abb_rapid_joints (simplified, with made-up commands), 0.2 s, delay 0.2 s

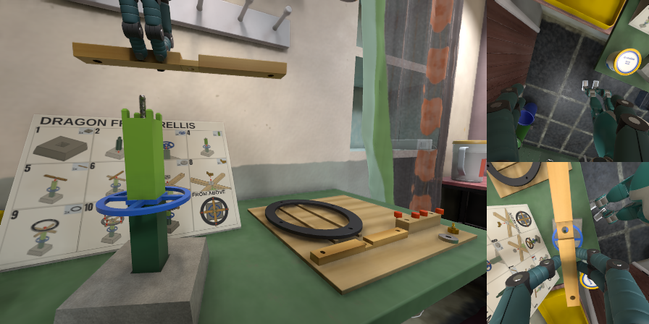R joints 123 58 -75 88 -62 105 95, 448 -134 350, 1 1 -100, -83 56 0, 17, tips 0 -16 145, 12 17 146, -12 18 147. L joints -27 147 48 52 -49 111 -87, 443 417 428, 0 0 -100, 0 -100 0, 126, tips 0 75 145, 12 -74 147, -12 -74 147. Torso joints 472. Base. Head -40 6. Camera 178 -59 230, 76 -64 -10, -64 -76 0
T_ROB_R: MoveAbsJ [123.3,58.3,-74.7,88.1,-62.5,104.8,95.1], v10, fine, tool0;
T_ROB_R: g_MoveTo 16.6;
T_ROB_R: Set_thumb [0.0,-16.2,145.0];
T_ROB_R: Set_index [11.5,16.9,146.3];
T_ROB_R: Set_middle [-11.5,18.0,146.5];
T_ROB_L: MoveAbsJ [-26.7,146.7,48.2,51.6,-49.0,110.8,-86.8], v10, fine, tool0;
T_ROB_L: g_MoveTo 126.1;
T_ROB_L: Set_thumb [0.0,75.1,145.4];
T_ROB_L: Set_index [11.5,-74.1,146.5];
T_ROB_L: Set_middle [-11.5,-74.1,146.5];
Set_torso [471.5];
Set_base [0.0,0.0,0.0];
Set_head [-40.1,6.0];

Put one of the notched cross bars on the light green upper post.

T_ROB_R: MoveAbsJ [122.8,48.9,-77.2,79.7,-65.5,101.3,96.3], v200, fine, tool0;
T_ROB_R: g_MoveTo 1.6;
T_ROB_R: Set_thumb [0.0,4.1,135.2];
T_ROB_R: Set_index [11.5,-0.1,139.3];
T_ROB_R: Set_middle [-11.5,0.6,139.9];
T_ROB_L: MoveAbsJ [-26.3,146.6,48.3,51.8,-49.0,110.9,-86.6], v10, fine, tool0;
Set_base [0.0,-0.2,0.0];
